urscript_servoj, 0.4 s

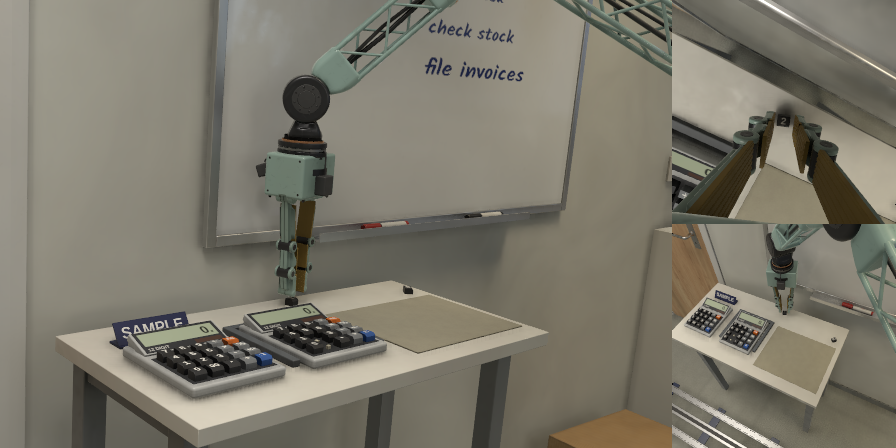R joints 39 58 76 0 46 32, 765 -591 847, 0 0 -100, -94 -33 0, 28. Torso joints 152. Base. Camera 1763 560 1248, -68 -71 -19, -73 68 8
servoj([0.6765, 1.0183, 1.3282, -0.0002, 0.7973, 0.5581])
rq_move(215)
set_torso([0.152])
set_base([0.000, 0.000, 0.0000])

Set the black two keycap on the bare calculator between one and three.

servoj([0.6754, 1.0319, 1.3285, -0.0002, 0.7834, 0.5596])
